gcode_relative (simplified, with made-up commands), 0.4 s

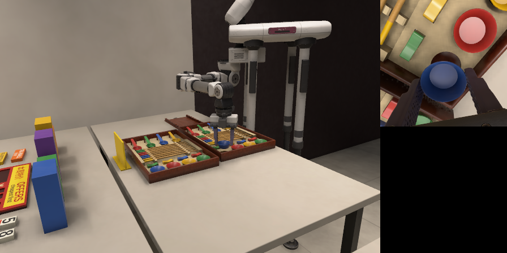R 260 581 66, 0 0 -100, -99 14 -1, 55. Base. Camera 238 1712 492, 14 -94 -30, -99 -13 -4

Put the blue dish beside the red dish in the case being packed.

G91 G1 X-3.0 Y-0.2 Z-25.7 A0.0 B0.0 C0.0 S45.3
